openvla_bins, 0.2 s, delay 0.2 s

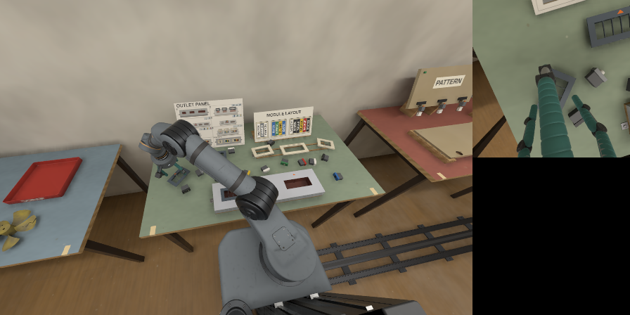R -344 68 898, -2 42 91, 82 -51 25, 100. Base. Camera 801, 0 -63 -78

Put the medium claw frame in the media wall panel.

132 128 124 129 156 162 199 128 128 128
